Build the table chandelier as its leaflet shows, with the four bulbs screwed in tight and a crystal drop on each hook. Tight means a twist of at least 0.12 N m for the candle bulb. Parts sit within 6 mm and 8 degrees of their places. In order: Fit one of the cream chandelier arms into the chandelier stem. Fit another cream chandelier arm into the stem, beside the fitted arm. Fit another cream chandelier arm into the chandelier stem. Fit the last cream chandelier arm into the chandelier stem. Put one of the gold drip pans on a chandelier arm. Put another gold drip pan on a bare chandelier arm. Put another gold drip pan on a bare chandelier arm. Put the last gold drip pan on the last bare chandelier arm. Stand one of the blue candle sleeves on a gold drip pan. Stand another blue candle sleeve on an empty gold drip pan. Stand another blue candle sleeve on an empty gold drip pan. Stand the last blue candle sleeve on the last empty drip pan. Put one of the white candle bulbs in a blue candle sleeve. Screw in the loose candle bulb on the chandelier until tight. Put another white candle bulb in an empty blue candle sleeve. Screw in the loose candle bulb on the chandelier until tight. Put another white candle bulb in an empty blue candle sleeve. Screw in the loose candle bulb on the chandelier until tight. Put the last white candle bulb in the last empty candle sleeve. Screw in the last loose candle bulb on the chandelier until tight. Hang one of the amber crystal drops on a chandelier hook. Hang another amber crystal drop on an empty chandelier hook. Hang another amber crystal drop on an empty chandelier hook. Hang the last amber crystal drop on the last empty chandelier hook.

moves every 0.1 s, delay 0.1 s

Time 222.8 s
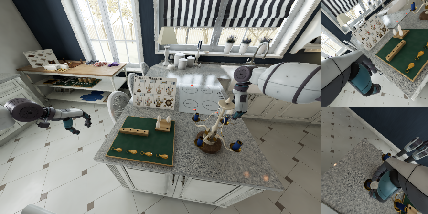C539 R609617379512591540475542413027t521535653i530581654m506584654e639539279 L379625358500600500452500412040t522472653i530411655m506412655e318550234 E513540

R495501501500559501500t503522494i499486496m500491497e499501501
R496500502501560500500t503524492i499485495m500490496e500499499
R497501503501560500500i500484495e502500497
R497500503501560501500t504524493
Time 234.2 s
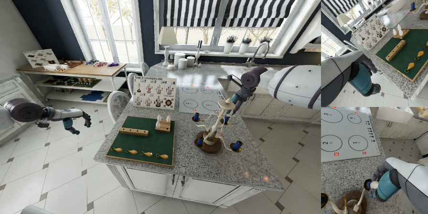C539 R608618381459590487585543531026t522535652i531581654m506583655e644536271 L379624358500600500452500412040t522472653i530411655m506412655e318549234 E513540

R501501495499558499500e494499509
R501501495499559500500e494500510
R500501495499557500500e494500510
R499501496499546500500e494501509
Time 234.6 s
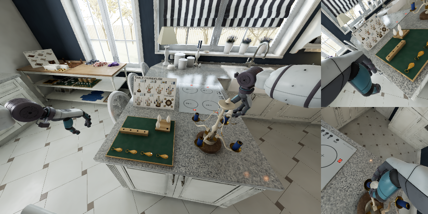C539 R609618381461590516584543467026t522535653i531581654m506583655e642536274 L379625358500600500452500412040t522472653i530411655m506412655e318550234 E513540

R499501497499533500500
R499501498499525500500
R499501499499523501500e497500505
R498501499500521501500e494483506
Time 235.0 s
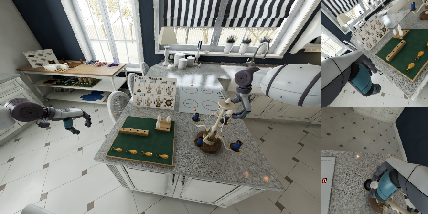C539 R609619380474591533557542430026t523535653i531581654m506583655e641537276 L379625358500600500452500412040t522472653i530411655m506412655e318550234 E513540

R499501499500514501500
Re497487503
R500501500500501500500
hold
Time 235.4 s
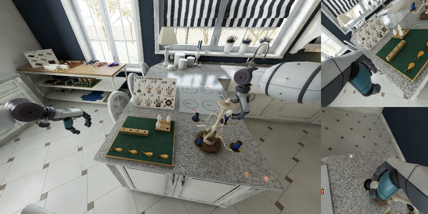C539 R609618380478591536548542423026t523535653i531581654m506582655e640531277 L379625358500600500452500412040t522472653i530411655m506412655e318550234 E513540

hold
Rt500512497i499492498m500494498
Rt501500500i500499500m500499500
Rt500499500i500501500m500501500
hold
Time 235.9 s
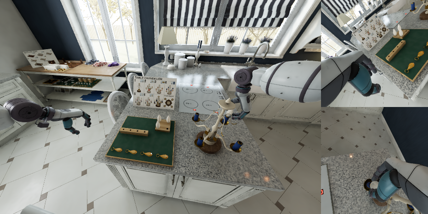C539 R609618380478591536548542423028t524533653i531582654m505582655e640531277 L379624357500600500452500412040t522472653i530411655m506412655e318549234 E513540

Rt500500499i500501500m500501500
Ri500501500m500502500
Rt500496500i500505500m500506500
Rt499494500i499508500m501508499
Rt498494501i499507500m500505499
Rt498497500i499503500m500501499
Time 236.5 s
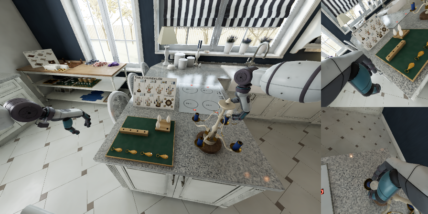C539 R609618380478591536548542423041t523528653i531589654m506590655e640531277 L379624357500600500452500412040t522472653i530411655m506412655e318549234 E513540

R501500501500488500500i500499500m500499500
R502501503500465500500t500501500
R502501504500448500500e505499492
R501500504500441500500e505498491
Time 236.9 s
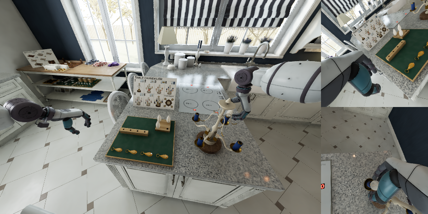C539 R609619380468591528569542441042t522527653i530589654m506590654e641532275 L379624357500600500452500412040t522472653i530411655m506412655e318549234 E513540

R500499505500440500500e505498491
R499500504501440500500e506501492
R498501504501441500500e506503492
R497499504501443500500e505503493
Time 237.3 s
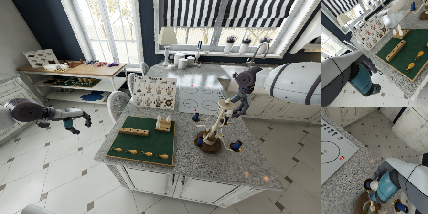C539 R608619381458590494590543511042t522527653i530589654m506590654e643532273 L379625358500600500452500412040t522472653i530411655m506412655e318549234 E513540

R497499503501444500500e504504495
R496501502501445500500
R496500501501445500500e503507497
R496499501501446501500e501505499
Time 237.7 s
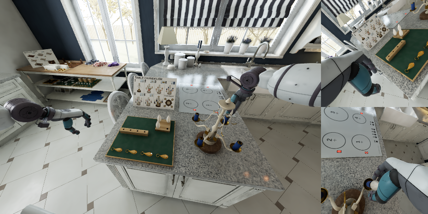C539 R608618380478591464548542577042t522527653i530589654m506590654e643534272 L379624357500600500452500412040t522472653i530411655m506412655e318549234 E513540

R496500499500446501500e500506501
R496501499500447501500e499509503
R496500499500448501500e498509504
R497500498500448501500e497508505
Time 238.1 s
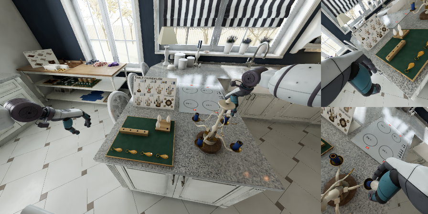C539 R607618380505591458491542590042t522527653i530589654m506590654e643536273 L379624357500600500452500412040t522472653i530411655m506412655e318549234 E513540

R497501497500447501500
R498500496500447500500
R498500496499446500500e496518507
R499500496499445500500
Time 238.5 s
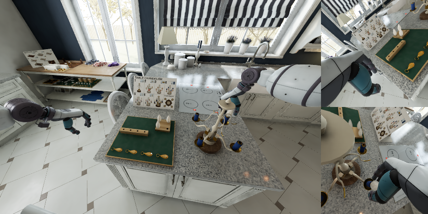C539 R607618379532591473432542560042t522527653i530589654m506590654e642541275 L379624358500600500452500412040t522472653i530411655m506412655e318549234 E513540

R501501495499444500500
R502500495499442500500e494505508
R502500496499441500500e494502508
R502500496499441499500e494500508
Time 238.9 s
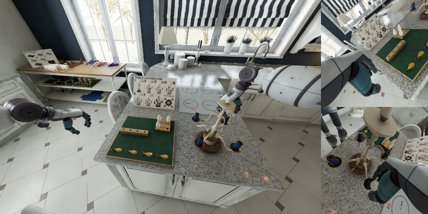C539 R608619379541591509411542484042t522527653i530589654m506590654e640545277 L379624358500600500452500412040t522472653i530411655m506412655e318550234 E513540

R503501497499441499500e496500506
R504499498499441499500
R505500499499441499500e498498503
R505500500499441499500e500496501
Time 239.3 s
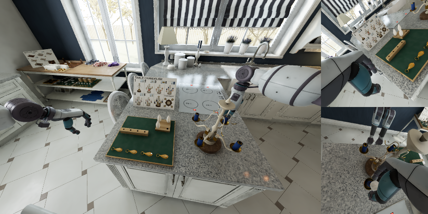C539 R609619379521591537452542423042t522527653i530589654m506590654e640545278 L379625358500600500452500412040t522472653i530411655m506412655e318550234 E513540

R506499501499441499500e501494499
R504501500499449499500e502497498
R502499500500470499500
hold
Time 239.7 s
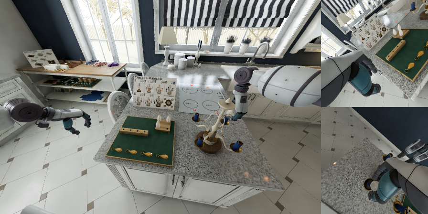C539 R609618379495591542508542410042t522527653i530589654m506590654e641543277 L379624357500600500452500412040t522472653i530411655m506412655e318549234 E513540

hold
hold
L500500500
hold
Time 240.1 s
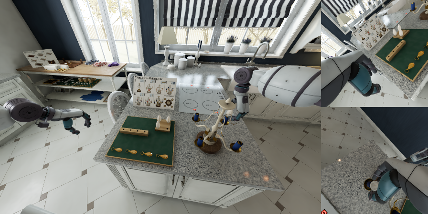C539 R609618379494591542511542410042t522527653i530589654m506590654e641543277 L379624357500600500452500412040t522472653i530411655m506412655e318549234 E513540

R501500500
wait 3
Rt500501500i500498500m500498500
Rt500505500i500495500m500494500
Rt500508500i500492500m500491500
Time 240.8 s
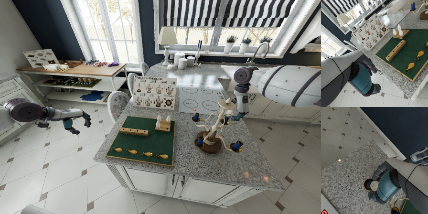C539 R609618379494591542511542410038t522528653i530587654m506588654e641543277 L379624357500600500452500412040t522472653i530411655m506412655e318549234 E513540

Rt500501500i499500500m500499500
Rt500506499i499497499m500499499
R500499500t501513497i500493498m500497498
Rt501520495i500487497m500493498
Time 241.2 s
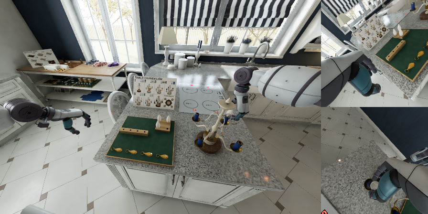C539 R609618379494591542511542410029t522534653i530583654m506584654e641543277 L379624357500600500452500412040t522472653i530411655m506412655e318549234 E513540

Rt501513497i500491498m500495499
R499500500500509500500t500510497m500495499
R498500499500531500500
R496500499500550500500e497503504
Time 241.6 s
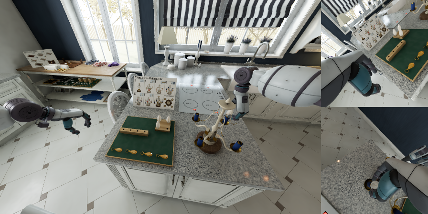C539 R609618379502591542495542410027t521535652i530582654m505583654e640544278 L379624357500600500452500412040t522472653i530411655m506412655e318549234 E513540

R496501500500560500500t502513497i500491498m501495499e497501503
R495500501500562500500t502515497i500490498m501494499e498501502
R496501501500562500500t503517496i499489497m501493498e500502499
R496501502501561500500i499488497e502502497
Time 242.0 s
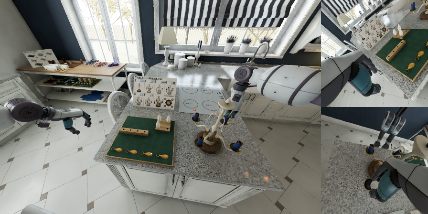C539 R609619379534591526430542443027t521535653i530582654m506583654e639545279 L379625358500600500452500412040t522472653i530411655m506412655e318550234 E513540

R497500504501561501500t503518495e504500495
R499500504501561501500m500493498e505499493
R500500504501560500500e506498492
R500500505501559500500e507496490
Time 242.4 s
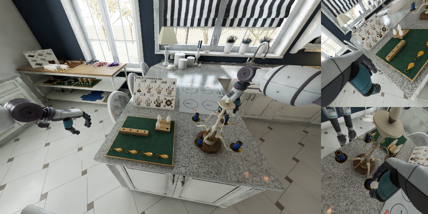C539 R608619379542590492411543515026t522536653i530582654m506583654e640544278 L379625358500600500452500412040t522472653i530411655m506412655e318550234 E513540

R501501505502557500500e507495490
R502500504502556500500e507494489
R503500504502555500500e507493489
R504501503501554500500e507493490
